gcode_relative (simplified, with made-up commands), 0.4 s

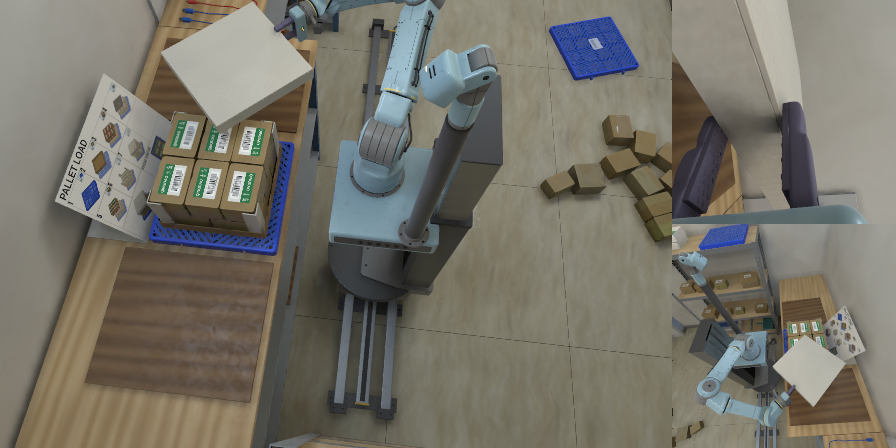R 400 -345 298, 73 69 -5, 4 3 100, 39. Base. Camera 108 722 1391, 4 -39 -92, -99 -12 0

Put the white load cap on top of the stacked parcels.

G91 G1 X44.5 Y54.2 Z2.5 A0.1 B0.9 C15.4 S29.1
